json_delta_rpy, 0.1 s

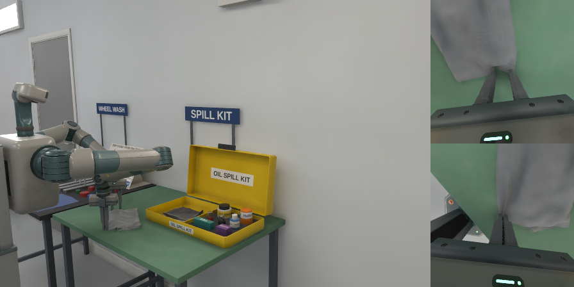R 371 -28 14, 0 0 -100, 75 -67 0, 2. L 562 176 14, 0 0 -100, -75 67 0, 34. Base. Camera -503 -1559 697, 73 66 -16, 67 -74 -1

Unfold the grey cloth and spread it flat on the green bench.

{"right": {"grip": 0.00}}
